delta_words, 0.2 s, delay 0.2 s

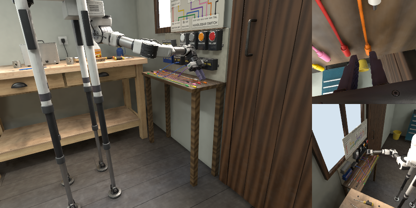R 295 266 1225, 33 77 -54, 85 -1 52, 20. Base. Camera 1061, -2 33 94, 100 5 0

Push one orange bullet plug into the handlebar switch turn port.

R right 14 down 14 near 7 ccw 4 open 3 B500500500
